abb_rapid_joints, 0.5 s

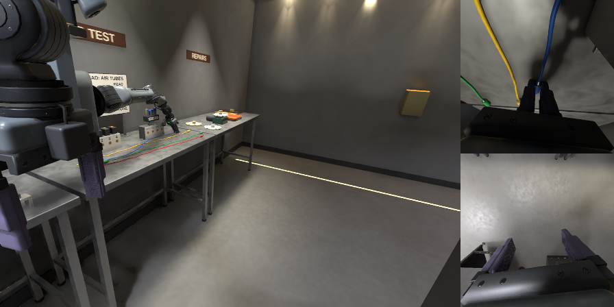R joints 133 -9 119 76 83 46 -148, 531 -408 297, 0 0 -100, 0 100 0, 94. L joints 122 84 96 35 55 9 -155, 27 973 18, 19 41 -89, -90 43 0, 14. Torso joints 375. Base. Camera 776 -585 470, -17 92 -35, 98 20 7
T_ROB_R: MoveAbsJ [133.4,-8.7,118.6,75.5,83.4,46.2,-148.3], vmax, fine, tool0;
T_ROB_R: g_MoveTo 94.0;
T_ROB_L: MoveAbsJ [121.9,83.9,96.4,34.7,55.5,8.6,-154.8], vmax, fine, tool0;
T_ROB_L: g_MoveTo 14.2;
Set_torso [375.1];
Set_base [0.0,0.0,0.0];

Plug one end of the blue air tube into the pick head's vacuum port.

T_ROB_R: MoveAbsJ [133.4,-8.7,118.7,75.4,83.4,46.2,-148.2], vmax, fine, tool0;
T_ROB_L: MoveAbsJ [121.3,79.2,92.9,40.6,55.7,6.1,-149.4], vmax, fine, tool0;
T_ROB_L: g_MoveTo 0.0;
